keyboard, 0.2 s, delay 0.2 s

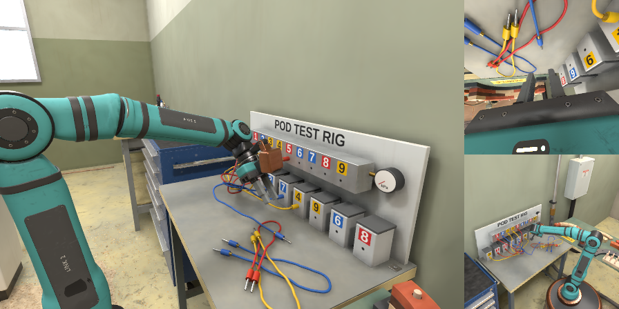R 107 348 713, 45 77 -46, 72 0 70, 27. Camera 479, -1 28 96, 100 2 0

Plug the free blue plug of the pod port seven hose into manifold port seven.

-
